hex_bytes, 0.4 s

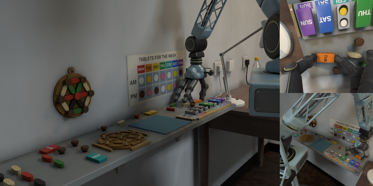R 280 317 1438, 0 100 -1, -78 0 -62, 55, tips 0 -42 176, 30 121 160, 0 36 178, -30 121 160. Camera 340, -1 19 98, 100 4 0

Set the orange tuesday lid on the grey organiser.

9219526688057F9AC9BCA8008008008007C08378008008008007ED817
